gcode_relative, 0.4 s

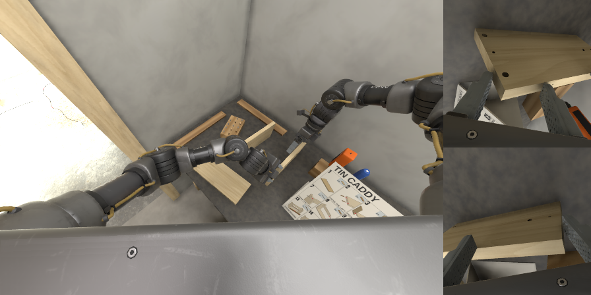R 515 -367 117, -16 23 -96, 56 -78 -28, 106. L 382 -238 117, 11 -59 -80, 63 -58 52, 59. Base. Camera 118 -2 764, 53 -2 -85, -3 -100 0

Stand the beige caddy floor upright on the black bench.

T1 G91 G1 X3.6 Y-1.7 Z35.4 A-0.2 B0.6 C-1.8 S106.0
T2 G91 G1 X-6.5 Y15.3 Z28.7 A-0.3 B0.7 C1.2 S58.8
